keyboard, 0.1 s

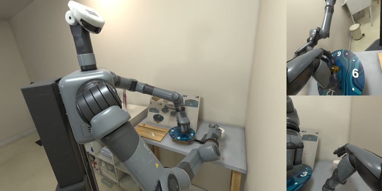R 329 515 720, 7 60 80, 72 -59 38, 96, tips 17 -13 122, 29 104 124, 6 107 125, -18 107 121. L 199 534 797, 0 100 1, -13 -1 99, 13, tips 18 -25 107, 26 -67 109, 6 -43 75, -13 -40 66. Base. Camera 592, -3 30 95, 99 11 0

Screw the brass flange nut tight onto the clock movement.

L> q9 x1
